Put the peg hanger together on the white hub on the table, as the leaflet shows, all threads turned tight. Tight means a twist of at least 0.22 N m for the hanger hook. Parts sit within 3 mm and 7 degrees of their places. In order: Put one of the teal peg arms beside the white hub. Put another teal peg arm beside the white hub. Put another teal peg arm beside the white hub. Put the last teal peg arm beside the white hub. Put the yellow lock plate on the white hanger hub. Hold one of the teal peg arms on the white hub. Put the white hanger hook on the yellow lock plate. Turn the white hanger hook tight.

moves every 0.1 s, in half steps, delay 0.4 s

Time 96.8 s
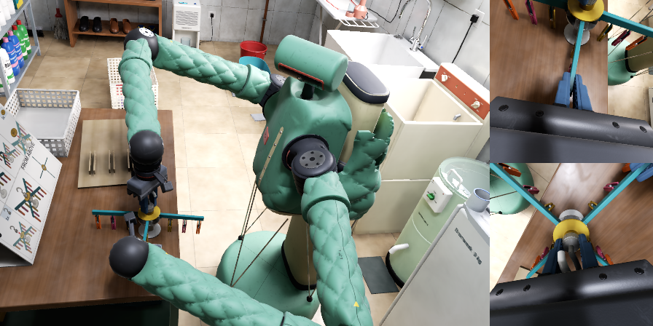C538 R458709449500600500441500419025e434638573 L460716417496575566600500505007e581689343

R501498503500606500500e522460484
R502498501500608500500
R502498501500606500500
R502498501500606500500
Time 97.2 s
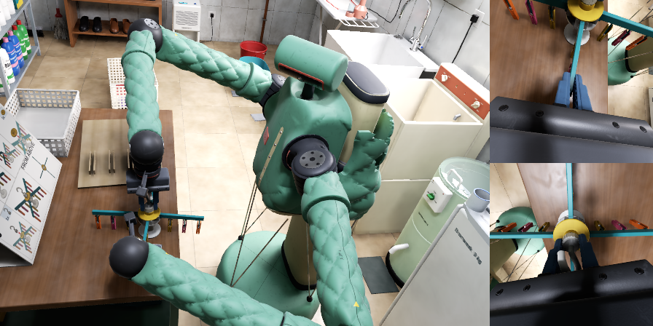C538 R458709449500600500401500485025e437629572 L460716417496575565600500506007e581689343

R501498503500608500500e532454476
R502498501500604500500
R502498501500604500500
R501498503499606502500
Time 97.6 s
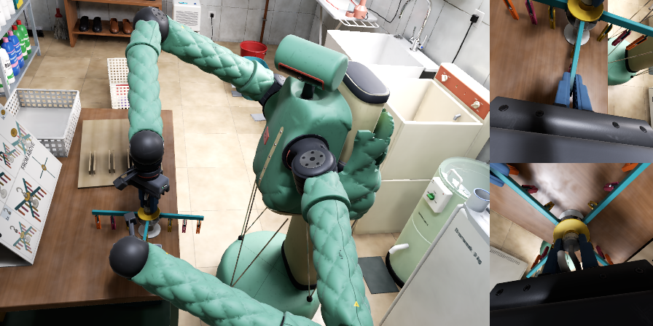C538 R458709449500600500426500567025e444616570 L460716417496575566600500506007e581689343

R501498503499606502500
R501498503500608500500e550452463
R501498503500604500500
R501498503500606500500
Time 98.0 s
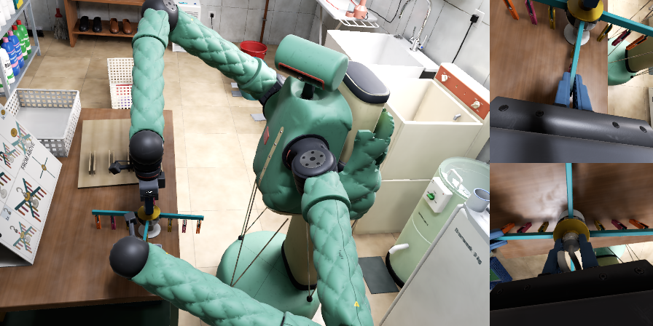C538 R458709449500600500485500599025e451607568 L460716417496575566600500506007e581688343

R501498503502586501500
R501498503502546501500
hold
hold
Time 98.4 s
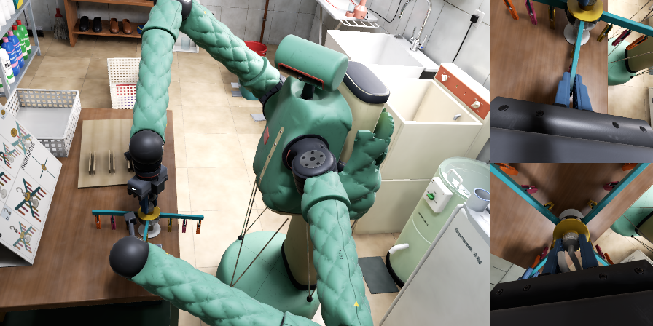C538 R458709449501600499567500574025e465592561 L460716417496575566600500506007e581689343

R501498503500500500531
hold
hold
hold
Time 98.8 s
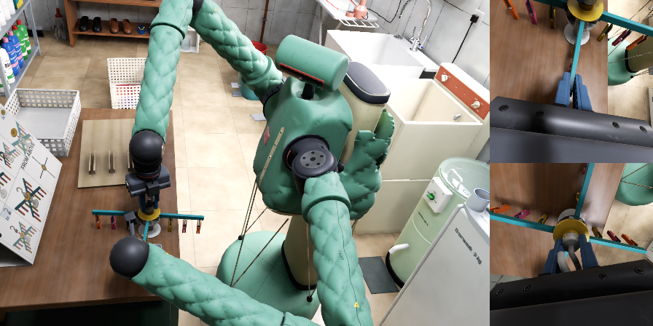C538 R458709449501600500586500551025e468590560 L460716417496575566600500506007e581689343

R501496503499494502500
R501496503499460502500
R503496504500420500500
R501498503500400500500
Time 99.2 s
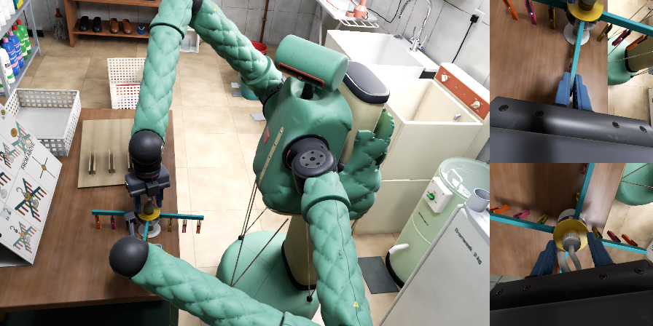C538 R458709449501600500586500551056e468590559 L460716417497575565600500505007e581689343

R499498502500394500500
R502498501500396500500
R504496502500394500500
R503498504499394502500
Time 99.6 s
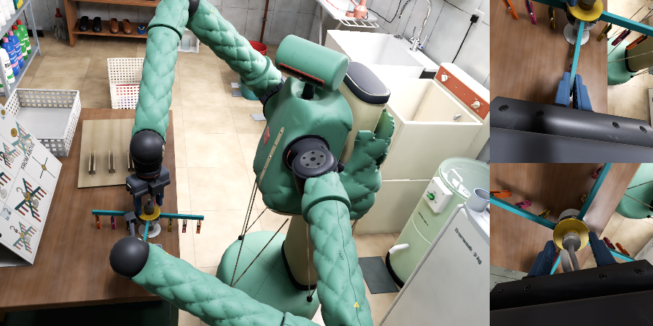C538 R458709449500600500568500573056e464593562 L460716417496576565600500505007e581689343

R501498503499396502500e457562505
R501498503500396500500
R502496501500396500500
R501498503500396500500e466560501
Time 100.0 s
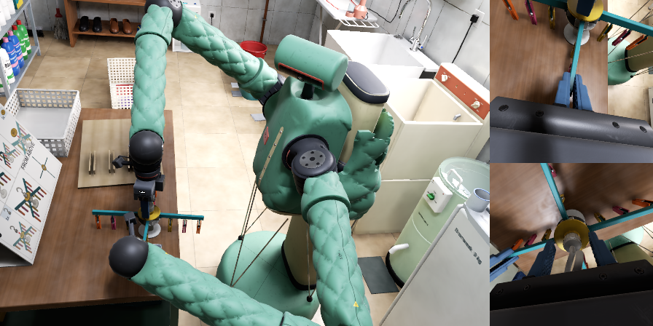C538 R458709449500600500496500600056e451606567 L460716417497576565600500505007e581689343

R503498504500394500500
R504498502500398500500
R504498502500396500500e475556496
R501498503500394500500
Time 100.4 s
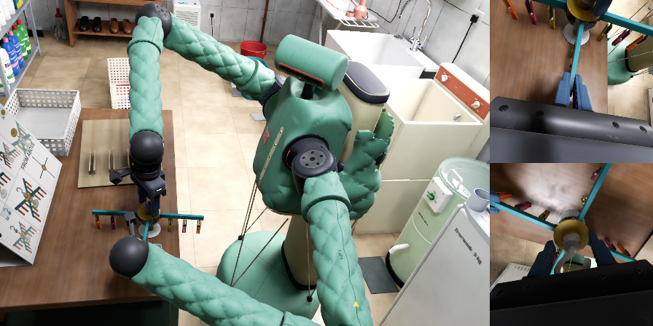C538 R458709449500600500420500560056e442620571 L460716417497576565600500505007e581689343

R501496503500396500500
R501496503498394499500e480550494
R502498501500394500500
R504498502500394500500
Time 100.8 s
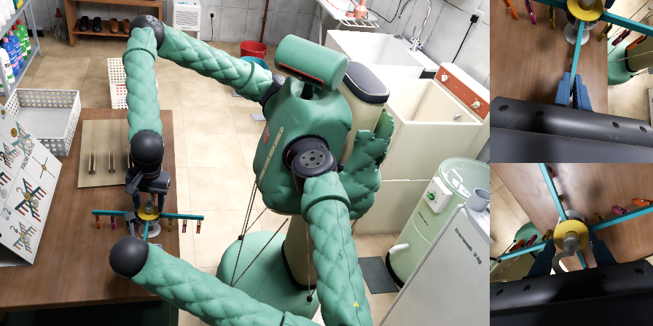C538 R458709449500600500401500488056e437630572 L460716417497575566600500505007e581689343

R504498502500400500500
R501498503500434500500
hold
hold
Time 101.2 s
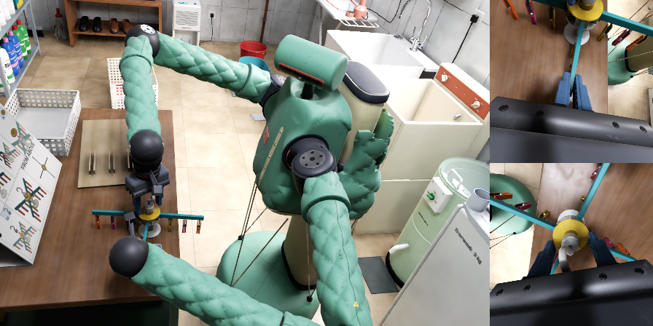C538 R458709449500600500431500428056e434637573 L460716417497576565600500505007e581688343

hold
hold
hold
R502498505
